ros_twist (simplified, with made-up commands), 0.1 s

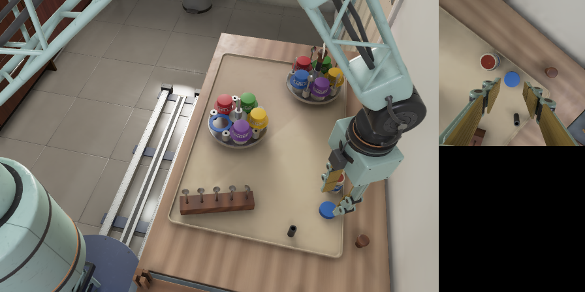R 274 -775 913, 0 0 -100, -87 -50 0, 54. Camera -180 -590 1684, 57 13 -81, 23 -97 0

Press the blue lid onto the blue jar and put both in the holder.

twist: {linear: {x: 0.005, y: 0.002, z: -0.117}, angular: {x: 0.00, y: 0.00, z: 0.00}}
gripper: {position: 0.054}
